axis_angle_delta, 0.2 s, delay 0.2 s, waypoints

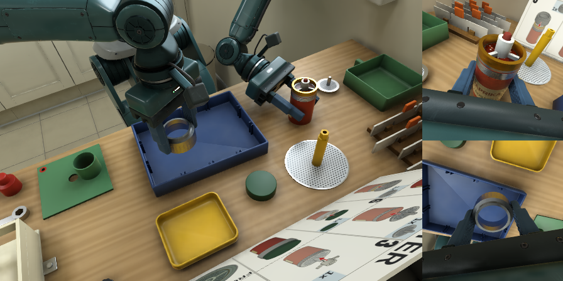R 502 -225 120, 1 1 -100, 22 -98 0, 59. L 565 51 38, 94 14 -30, 14 -99 -1, 50. Camera 833 -381 496, -55 37 -75, 64 76 -10

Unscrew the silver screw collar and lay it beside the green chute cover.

right position: -1.0 -5.1 -0.7; rotation: 0.00 0.00 -1.00 4.0; gripper: 4.7
left position: 0.0 0.0 0.1; rotation: -0.37 -0.93 0.06 0.1; gripper: 3.8
